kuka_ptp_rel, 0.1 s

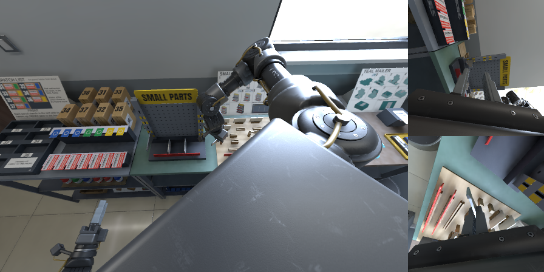R joints 82 46 -123 117 -71 -28 65, 376 -384 137, 1 -24 -97, 99 14 -2, 3. L joints -13 42 -34 113 6 8 95, 423 189 195, 77 -64 -7, -18 -32 93, 30. Torso joints 930. Base. Head -41 56. Camera 104 -47 794, 43 -37 -83, -65 -76 0

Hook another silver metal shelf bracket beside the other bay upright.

R: PTP_REL {A1 -0.09, A2 -1.24, A3 0.07, A4 0.58, A5 -0.15, A6 -1.20, A7 -2.31}
R: GRIP(0.0)
